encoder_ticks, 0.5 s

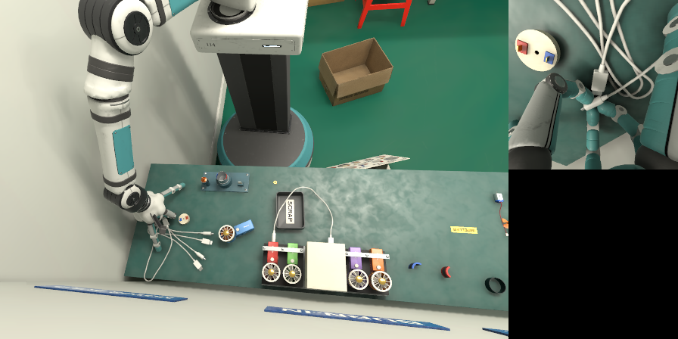R joints 20 66 78 -1 36 76, 634 -206 799, 0 -1 -100, -10 -99 1, 11, tips 0 -13 133, 112 -37 130, 8 11 133, -8 11 133, -113 -37 129. Torso joints 783. Base. Camera 775 255 1681, -36 -18 -92, -16 98 -13
2272,2803,2933,2042,2453,2918,11,0,-13,133,112,-37,130,8,11,133,-8,11,133,-113,-37,129,783,0,0,2048

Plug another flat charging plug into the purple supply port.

2272,2805,2933,2043,2453,2916,0,0,-9,129,106,-34,135,6,9,130,-6,8,129,-107,-35,134,783,0,0,2048
